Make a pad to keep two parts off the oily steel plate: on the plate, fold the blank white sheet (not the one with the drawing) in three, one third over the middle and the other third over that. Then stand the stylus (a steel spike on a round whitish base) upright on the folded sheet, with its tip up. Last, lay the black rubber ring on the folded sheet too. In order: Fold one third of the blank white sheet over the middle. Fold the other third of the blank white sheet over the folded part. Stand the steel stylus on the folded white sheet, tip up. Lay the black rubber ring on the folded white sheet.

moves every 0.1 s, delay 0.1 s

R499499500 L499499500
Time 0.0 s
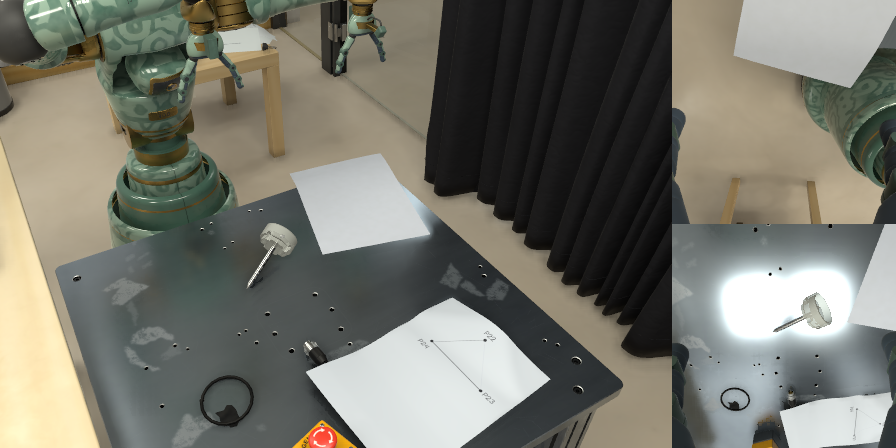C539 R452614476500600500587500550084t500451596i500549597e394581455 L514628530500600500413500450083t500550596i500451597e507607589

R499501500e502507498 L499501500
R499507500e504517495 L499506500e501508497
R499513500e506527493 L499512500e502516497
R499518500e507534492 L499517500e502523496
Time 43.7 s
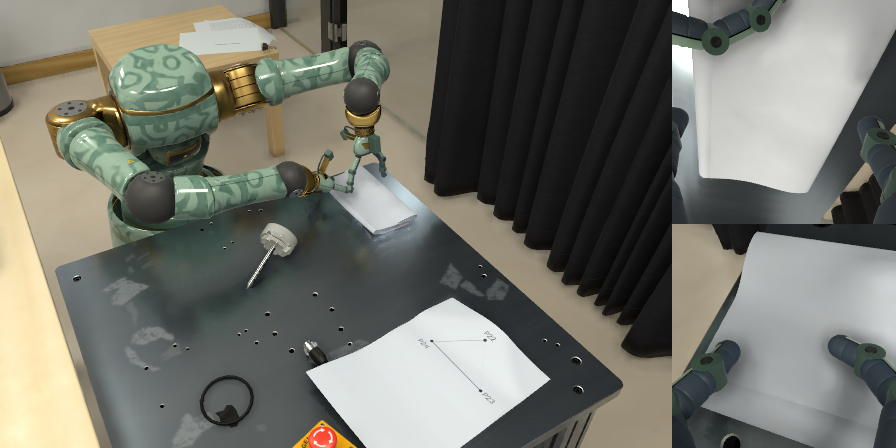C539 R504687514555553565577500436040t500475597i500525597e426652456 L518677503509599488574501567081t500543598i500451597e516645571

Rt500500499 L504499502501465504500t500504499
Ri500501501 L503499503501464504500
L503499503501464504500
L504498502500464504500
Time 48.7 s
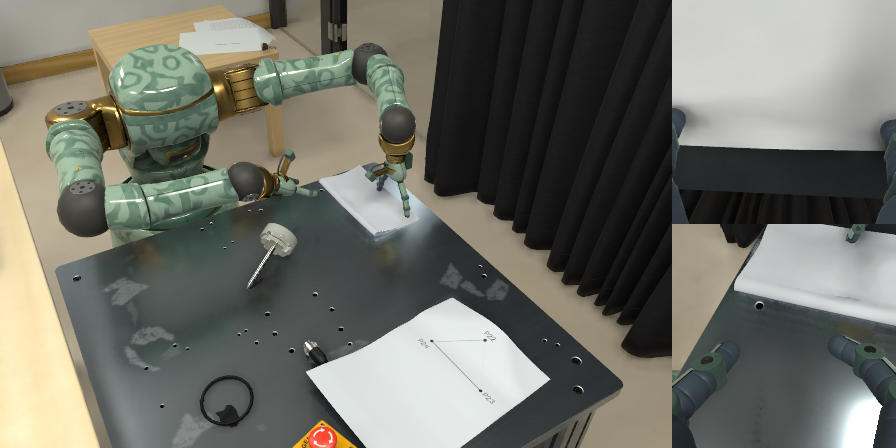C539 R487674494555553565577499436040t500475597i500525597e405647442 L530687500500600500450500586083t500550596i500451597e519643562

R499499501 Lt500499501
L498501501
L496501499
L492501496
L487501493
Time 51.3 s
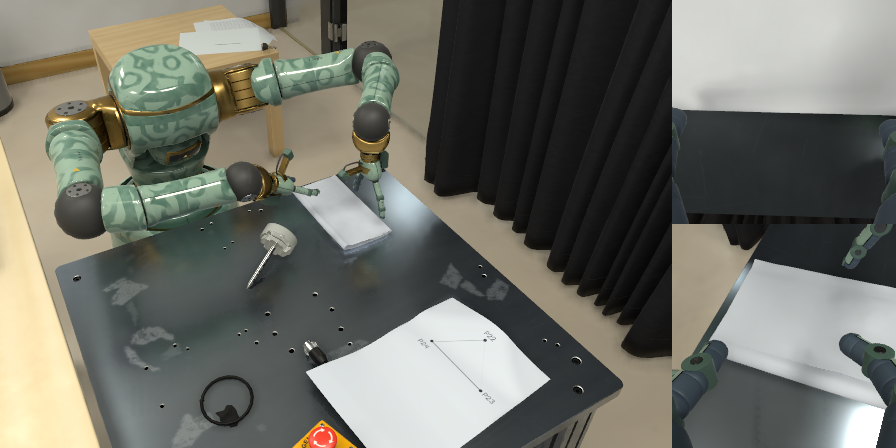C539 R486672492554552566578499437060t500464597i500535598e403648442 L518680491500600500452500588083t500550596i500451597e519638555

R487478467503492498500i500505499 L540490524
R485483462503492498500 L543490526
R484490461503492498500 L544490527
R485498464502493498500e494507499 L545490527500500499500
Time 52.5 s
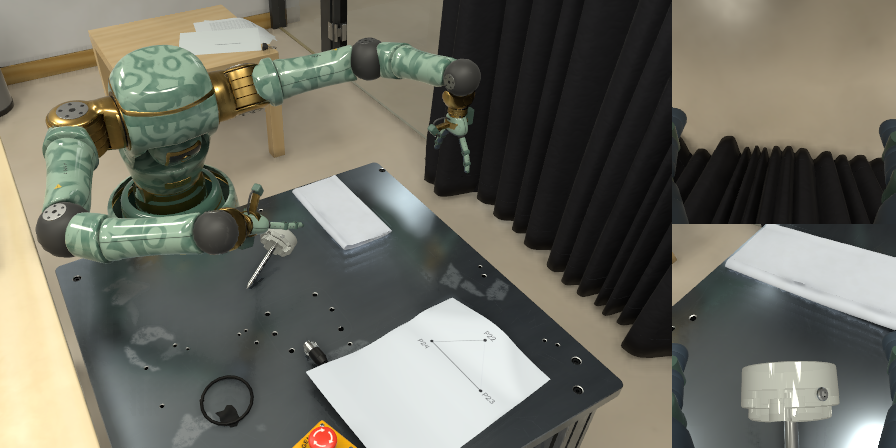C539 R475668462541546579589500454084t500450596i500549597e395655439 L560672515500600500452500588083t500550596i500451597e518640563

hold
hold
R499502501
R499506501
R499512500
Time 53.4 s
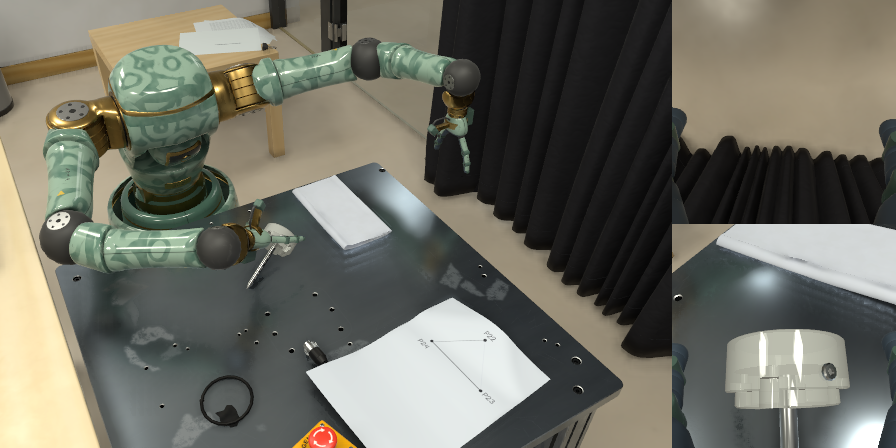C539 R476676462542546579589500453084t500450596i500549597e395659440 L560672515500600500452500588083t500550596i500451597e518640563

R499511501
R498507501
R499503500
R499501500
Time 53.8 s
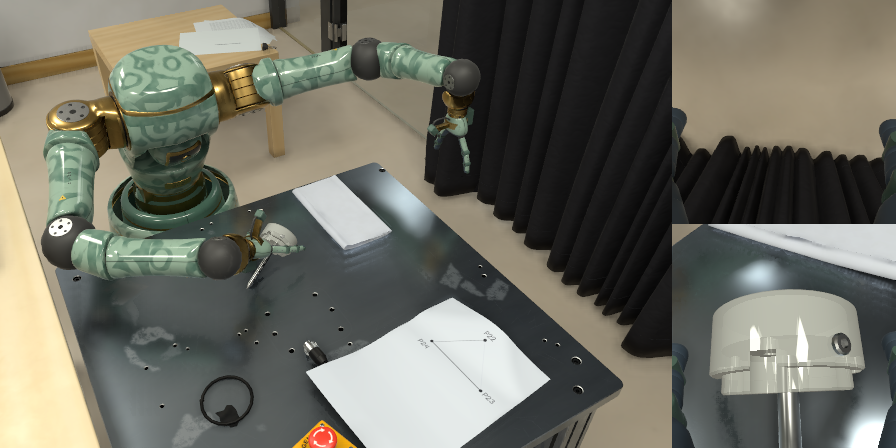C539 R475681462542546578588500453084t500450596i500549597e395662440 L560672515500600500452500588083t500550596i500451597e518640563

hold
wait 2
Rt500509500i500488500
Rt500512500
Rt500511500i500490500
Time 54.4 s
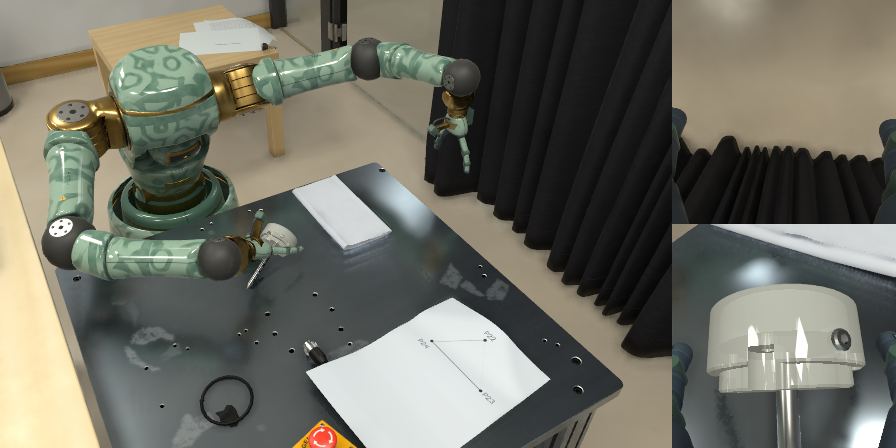C539 R476681462542546578588500453077t500455597i500543598e395662440 L560672515500600500452500588083t500550596i500451597e518640563

Rt500509499i500490499
Rt500507500i500490500
Rt500506500i500489500
Rt500503501i500489500
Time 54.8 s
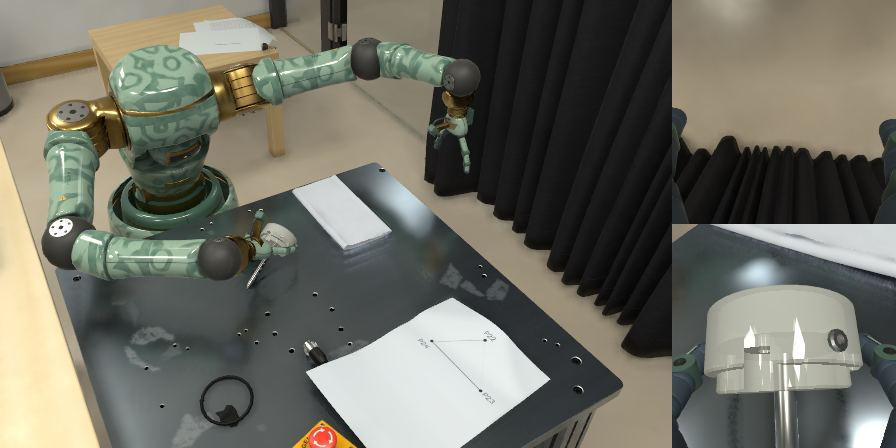C539 R476681462542546578588500453059t500465596i500534597e395662440 L560672515500600500452500588083t500550596i500451597e518640563

Rt500519500i500467493
Rt500534492i500452478
Rt500539489i500451474
Rt500540487i500450470
Rt500540485
Ri500449469
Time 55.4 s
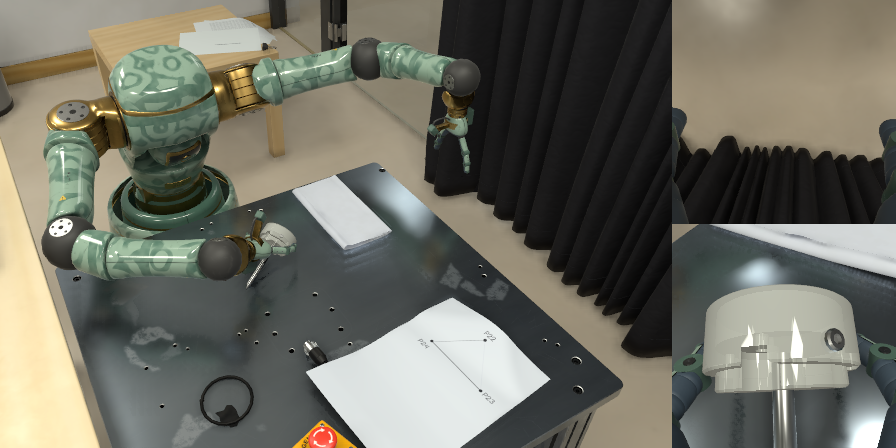C539 R476681462542546578588500453055t500466597i500532597e395662440 L560672515500600500452500588083t500550596i500451597e518640563

Rt500539486
hold
R499497501499498500500
R499494501497496501500
R500489501492492503500
R502484501488487504500
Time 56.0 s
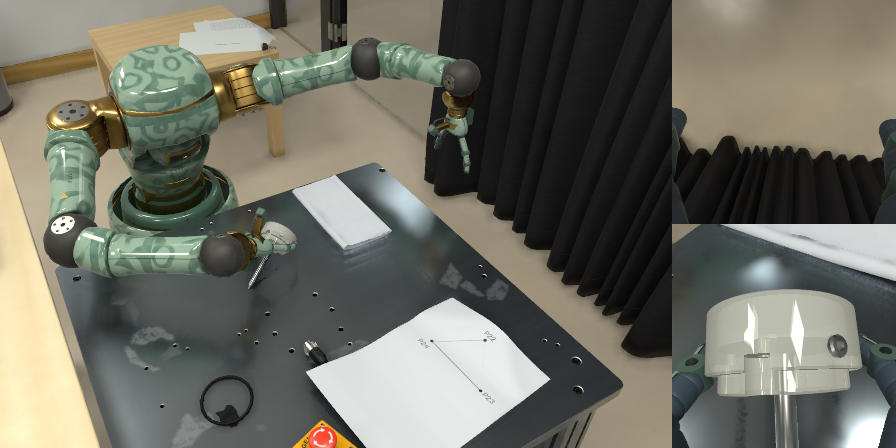C539 R475680462538549578590499457055t500466596i500532597e396661440 L560672515500600500452500588083t500550596i500451597e518640563

R505481504483483505500e531469508
R509480507479479505500e539465514
R513480509476476503500e544467521
R517483511474474501500e545468529
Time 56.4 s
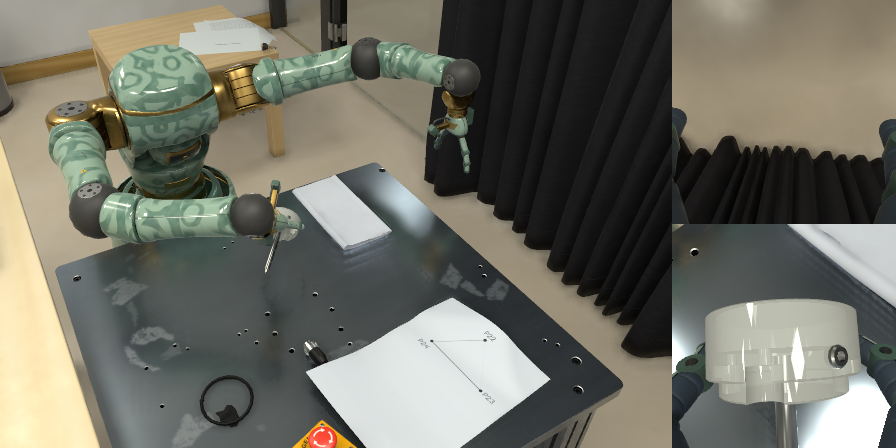C539 R479672464512572568599498484055t500466596i500532597e408649444 L560672515500600500452500588083t500550596i500451597e518640563

R518486513473474499500e540472532
R517490513473474496500
R516494512473474493500
R515496512473474491500
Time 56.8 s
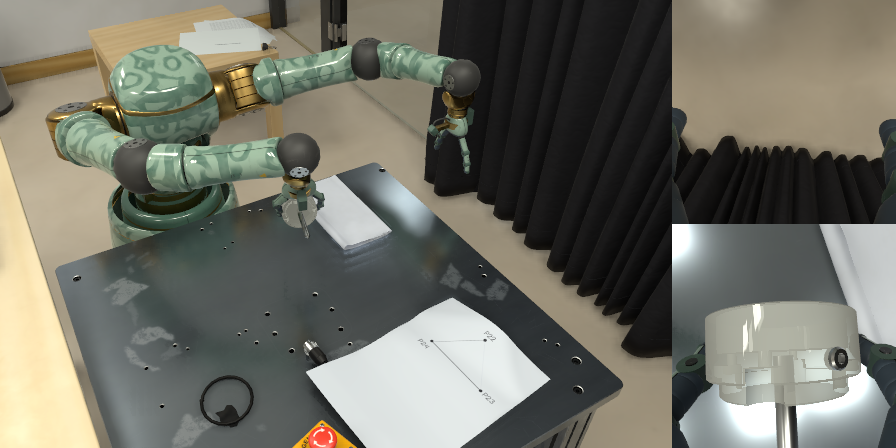C539 R487668468495594535597496526055t500466596i500532597e425636456 L560672515500600500452500588083t500550596i500451597e518640563

R515498513475474489500
R516500513477474487500
R516502512478474484500e502490506
R516503512480474481500e497492500
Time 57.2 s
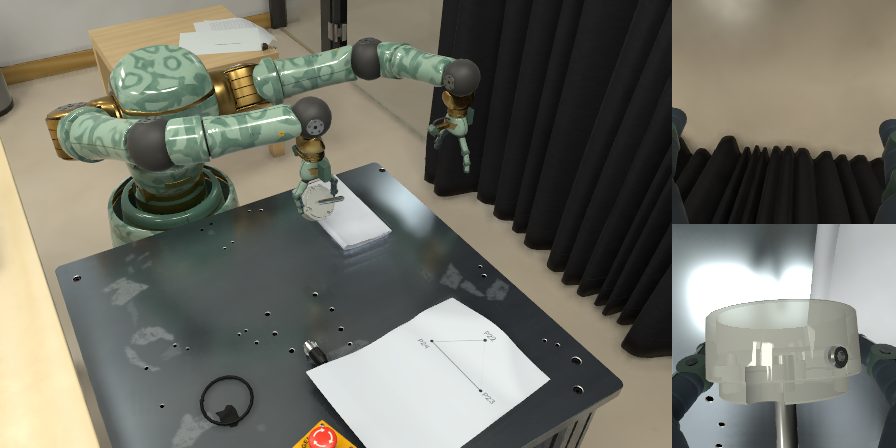C539 R494668473506600497578497563055t500466596i500532597e429630463 L560672515500600500452500588083t500550596i500451597e518640563

R516505512482474479500e495496496
R517508512484474478500
R517512512486475478500
R517515512488476478500
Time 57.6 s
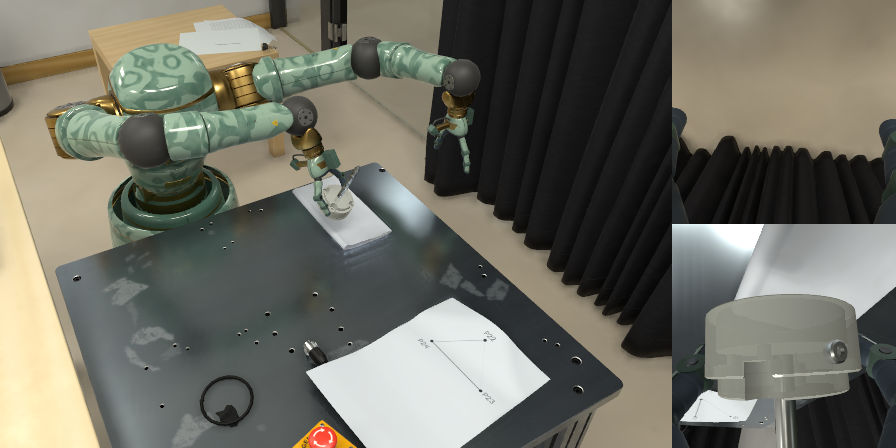C539 R503671478542589481545498589055t500467596i500532597e427628461 L560672515500600500452500588083t500550596i500451597e518639563

R514514510491479481500
R510511508495485486500
R505506504498491491500
hold
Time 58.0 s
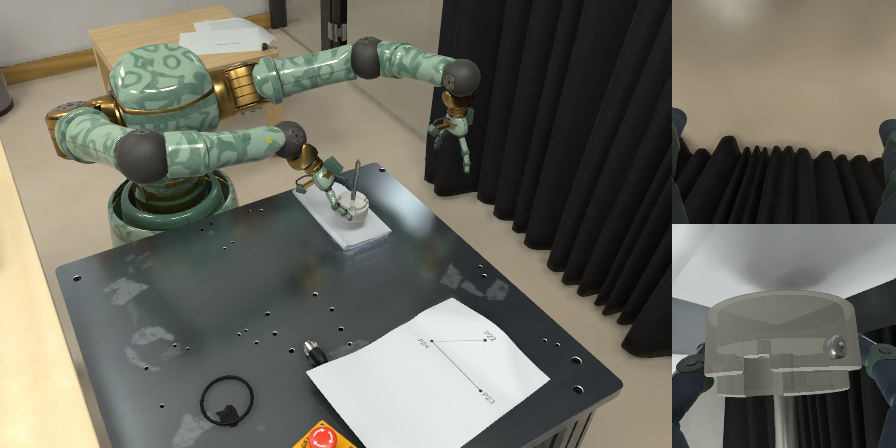C539 R509677482567573487519500598055t500467596i500532597e426633458 L560672515500600500452500588083t500550596i500451597e518639563

hold
R499499501
hold
R499500500
R499501500
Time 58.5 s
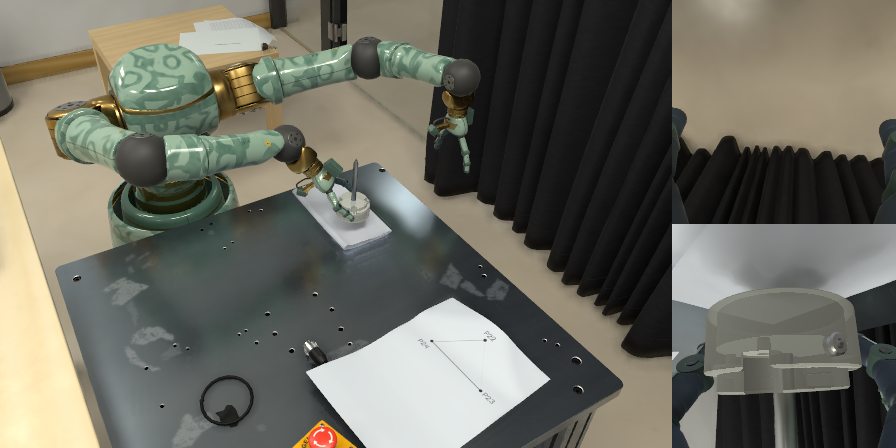C539 R510677482569572488517500598055t500467596i500532597e426634457 L560672515500600500452500588083t500550596i500451597e518639563

R499504500
R499507500
R499509500
R499510500
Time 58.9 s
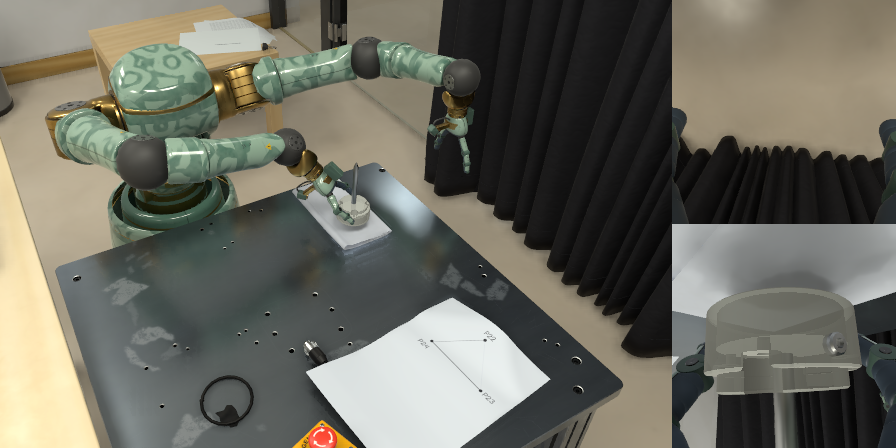C539 R510679482569572488517500598055t500467596i500532597e426635457 L560672515500600500452500588083t500550596i500451597e518639563

R499509501
R498506501
R498504500
hold
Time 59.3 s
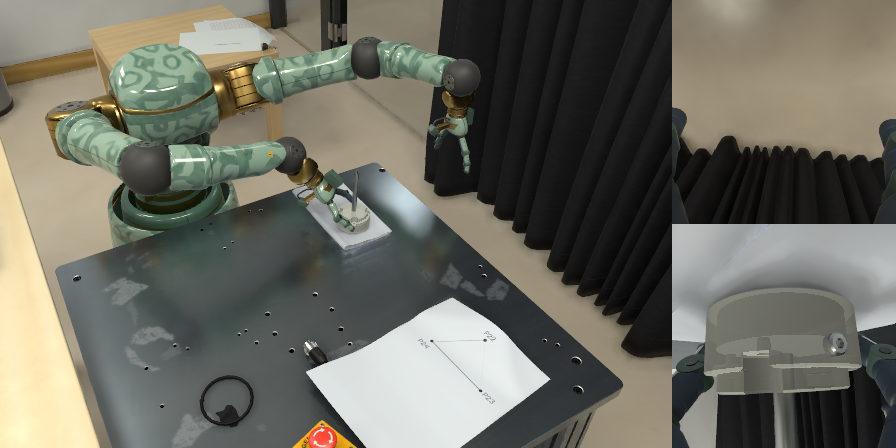C539 R510683482569572488517500598055t500467596i500532597e426638457 L560672515500600500452500588083t500550596i500451597e518639563

R499500500
hold
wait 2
Rt500521497i500468492
Rt500501500i500500501
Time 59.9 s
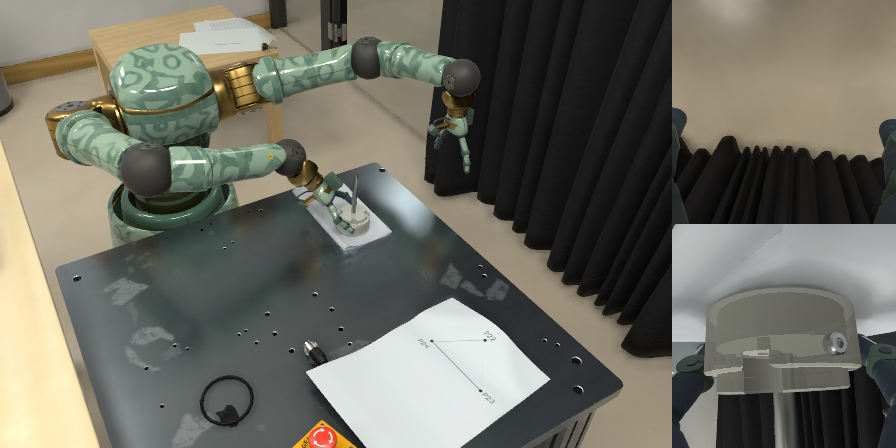C539 R510684482569572488517500598055t500467596i500532597e426638457 L560672515500600500452500588083t500550596i500451597e518639563

Rt500498500i500502500
Rt500496500i500503500
Rt500490500i500509500
Rt500483498i500515499
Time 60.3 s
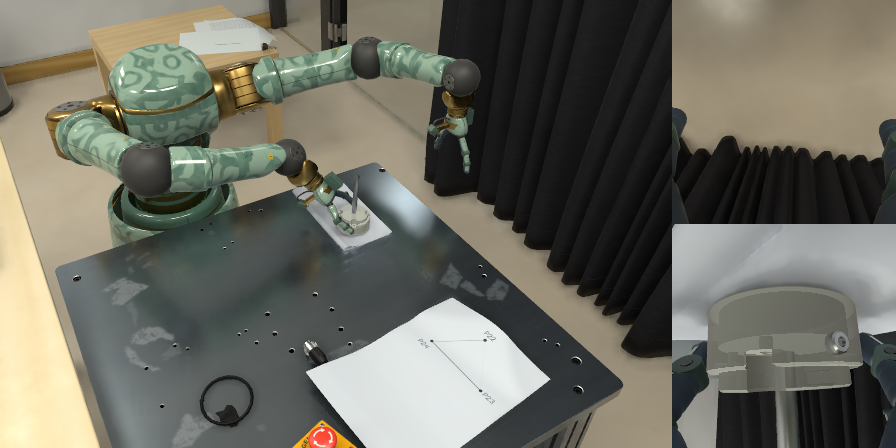C539 R510684482569572488517500598061t500464596i500535597e426638457 L560672515500600500452500588083t500550596i500451597e518639563

R499500500t500488499i500512499
Rt500495500e502498502
hold
hold
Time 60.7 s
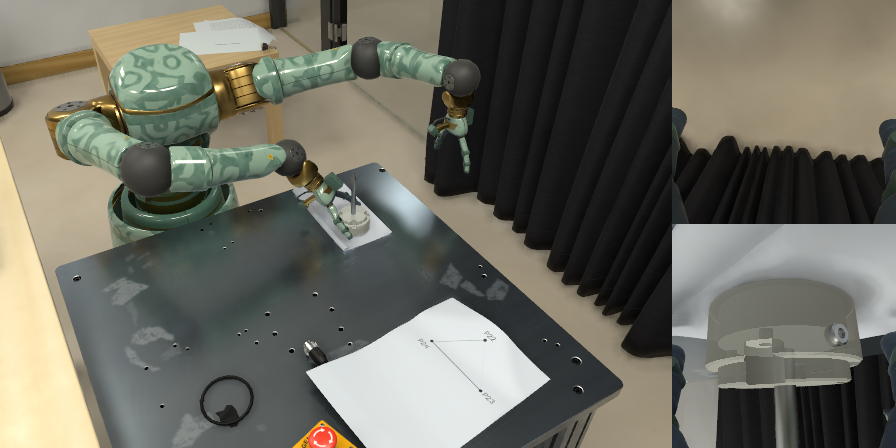C539 R510685482569572488518500598084t500449596i500549597e427638457 L560672515500600500452500588083t500550596i500451597e518640563

hold
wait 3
R498498501
R497498501
R492496501
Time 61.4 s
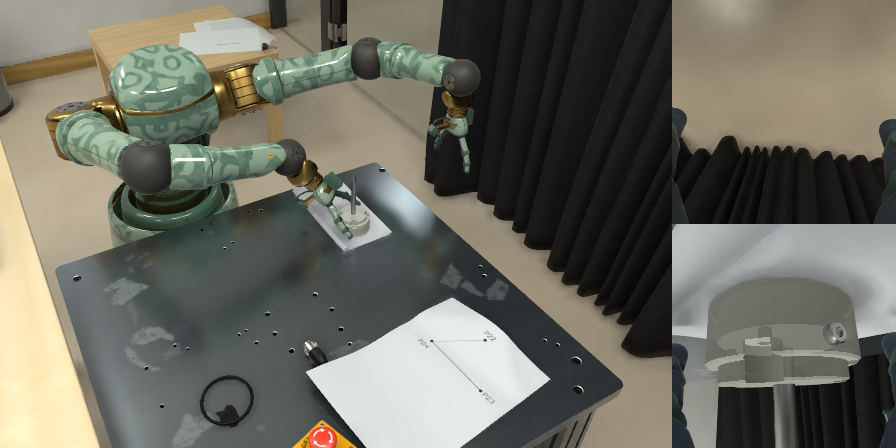C539 R510684482569572488517500598084t500450596i500549597e427637457 L560672515500600500452500588083t500550596i500451597e518640563

R486492503
R481489504
R477488504
R478489504
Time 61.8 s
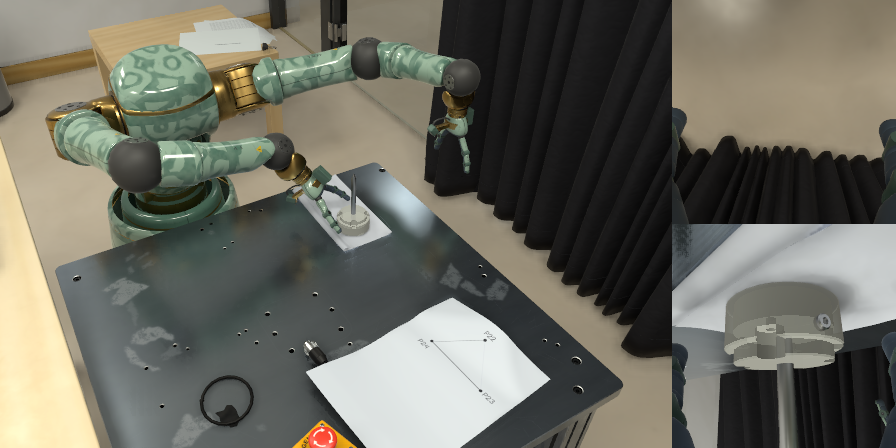C539 R503681483569572488517500598084t500450596i500549597e423635455 L560672515500600500452500588083t500550596i500451597e518640563

R483491504
R490494502
hold
hold
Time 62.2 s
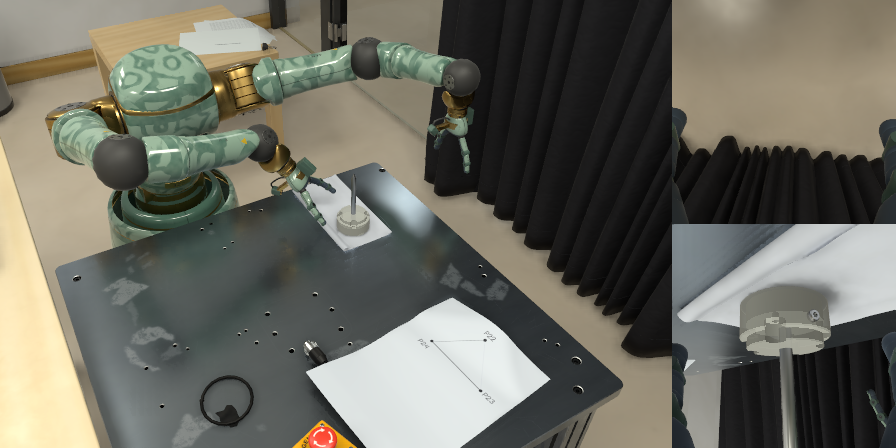C539 R497678484569572488518500598084t500450596i500549597e419632453 L560672515500600500452500588083t500550596i500451597e518640563

hold
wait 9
R496496494500500501500t500508499i500489497
R493492485500501502500t500512496i500487495
R489487473501502503500t500512494i500488493
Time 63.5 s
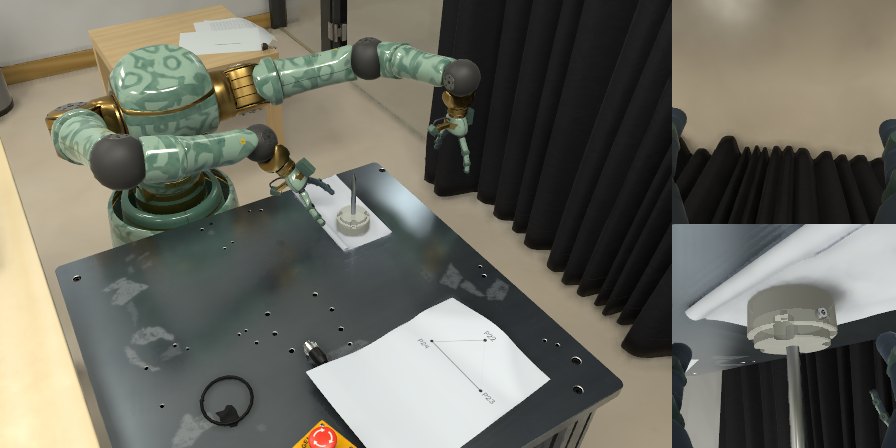C539 R497677482568572488518500598078t500455596i500543596e418631452 L560672515500600500452500588083t500550596i500451597e518640563

R486483463501502504500t500510492i500488490
R484482457501502505500t500513491i500489492
R483483454502502506500t500511493i500490494
R482489452502502506500t500508496i500490498
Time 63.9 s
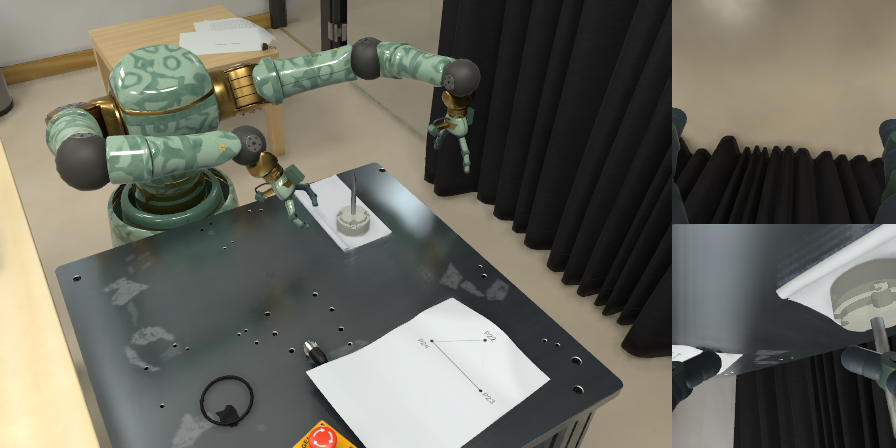C539 R491670465562577487521500598046t500471587i500527586e408628447 L560672515500600500452500588083t500550596i500451597e518640563

R482495451502502505500t500510499i500489500e477503491
R482499450501502505500t500512499i500497499
R481500450501502506500t500517495i500489494
R481502450501502506500t500502500i500496500
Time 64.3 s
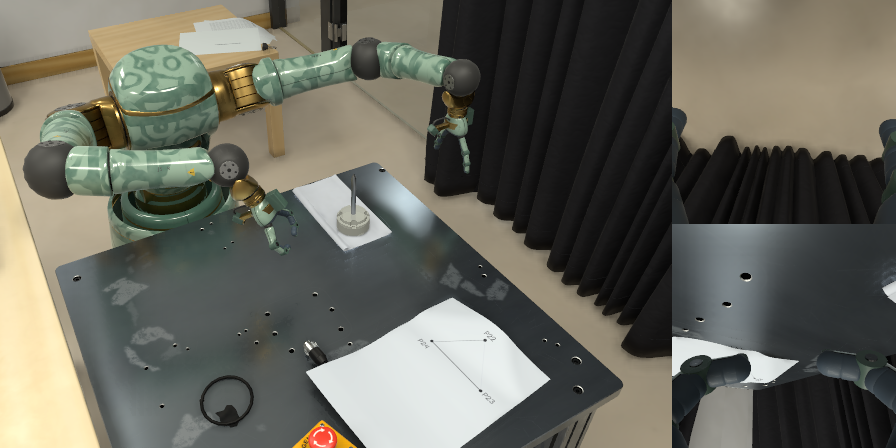C539 R483669443555582487524499597024t500483584i500518585e397629443 L560672515500600500452500588083t500550596i500451597e518640563

R482502450501502506500i500497501
R482502450501502506500t500496502
R481503451501502505500t500500499i500494498
R482507452501502505500t500510494i500484490
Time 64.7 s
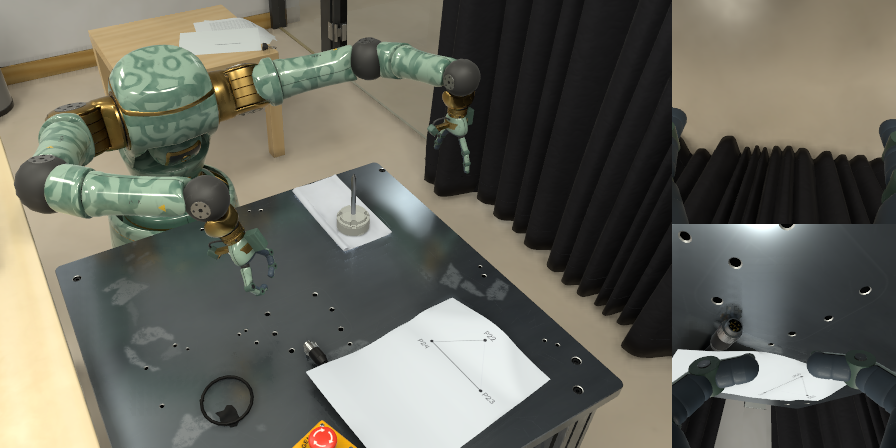C539 R476670420547587488527499596019t500485584i500514584e393634441 L560672515500600500452500588083t500550596i500451597e518640563

R483512453501502506500t500500501i500501501e515511501
R484517457501502506500t500498502e520512503
R485518461501502505500
R489515471501502503500
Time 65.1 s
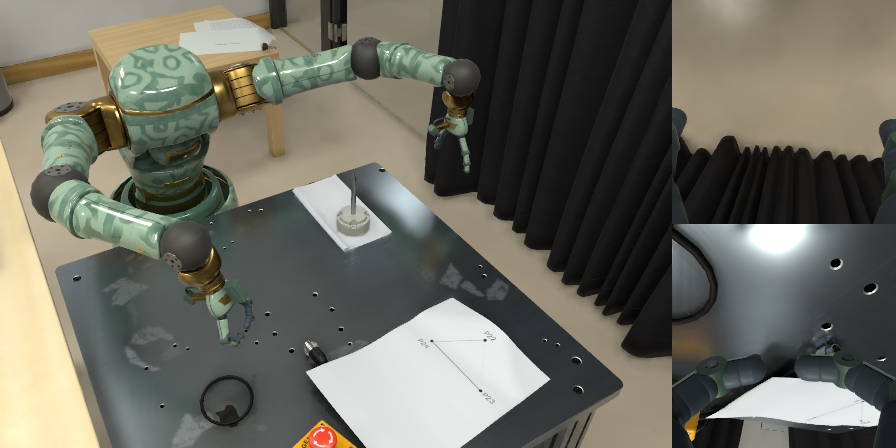C539 R469676400539591488530499595014t500486584i500511584e398638441 L560672515500600500452500588083t500550596i500451597e518640563

R492510482500502502500
R495504492
hold
hold
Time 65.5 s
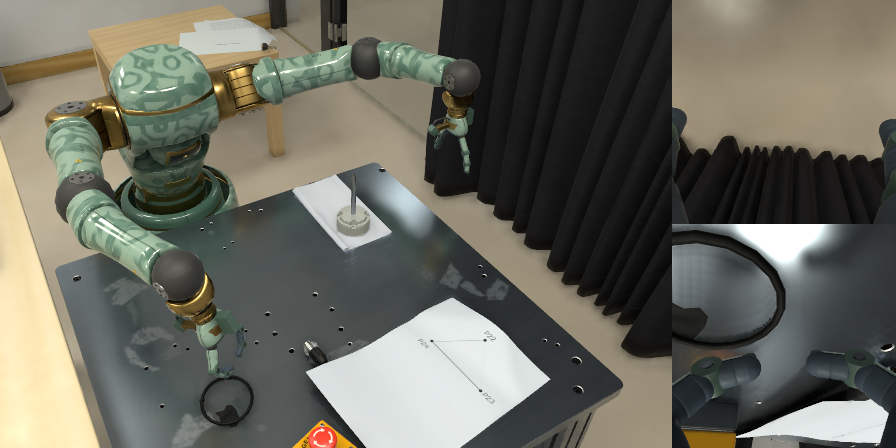C539 R466681393536592488532500595018t500485584i500514585e405643443 L560672515500600500452500588083t500550596i500451597e518640563

hold
hold
R497498502
hold
R498499502
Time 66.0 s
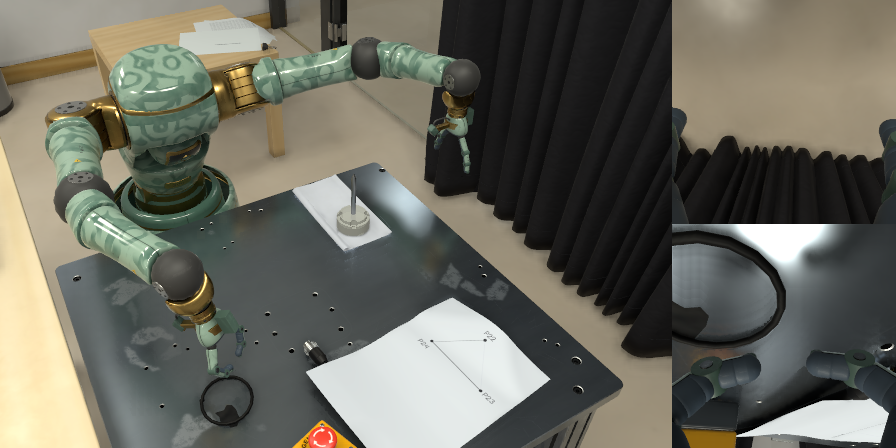C539 R466680393536592488532500595018t500485584i500514585e405643443 L560672515500600500452500588083t500550596i500451597e518640563

hold
hold
R498503502
R498508502
R498514502
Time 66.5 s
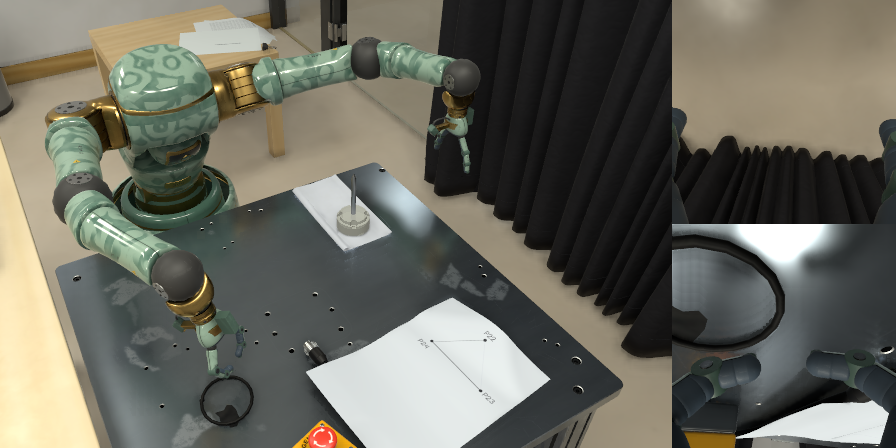C539 R466681393536592488532500595018t500485584i500514585e404643442 L560672515500600500452500588083t500550596i500451597e518640563

R499517502
R499516501
R498512501
R498507502
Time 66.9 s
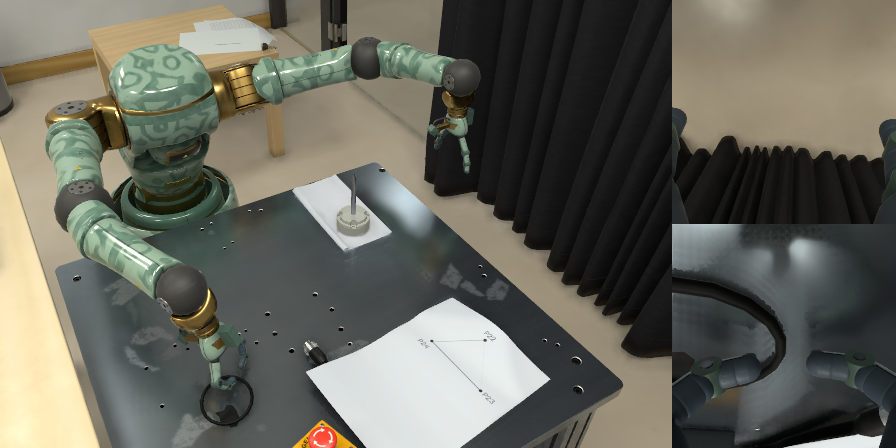C539 R466689393536592488532500595018t500485584i500514585e404646442 L560672515500600500452500588083t500550596i500451597e518640563

R498503502
hold
hold
Rt500505500i500495500
hold
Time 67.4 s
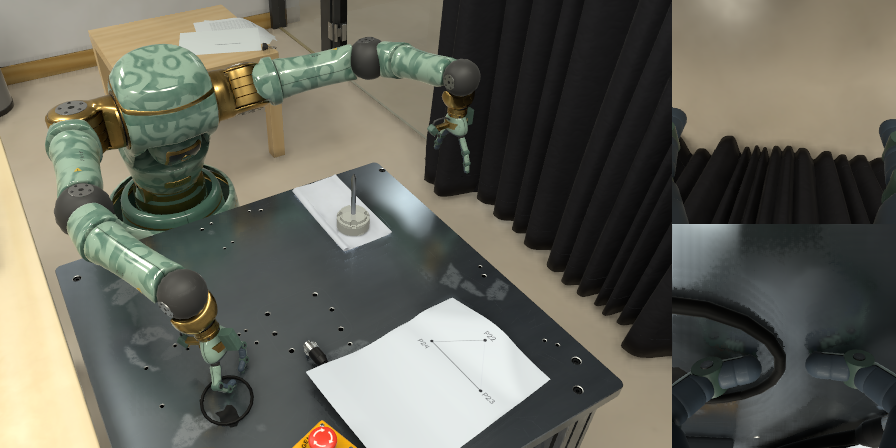C539 R466690393536592488532500595017t500486584i500514584e404648442 L560672515500600500452500588083t500550596i500451597e518640563

R499501501
Rt500503501i500496501
Ri500496501
R498501502t500502501i500496501
